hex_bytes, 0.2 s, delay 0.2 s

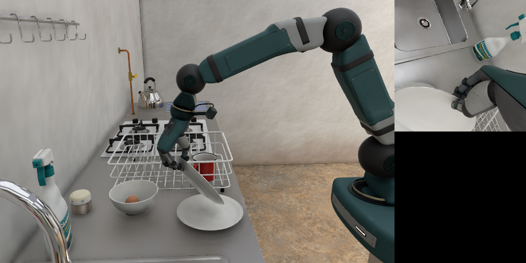R -48 341 773, 29 91 29, -85 38 -35, 0, tips 14 40 123, 24 52 124, 8 54 123. Camera 1435, 0 30 95, 100 2 0

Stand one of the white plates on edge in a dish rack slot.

6F975162676A77680FFFF80080080080080080080080E80C
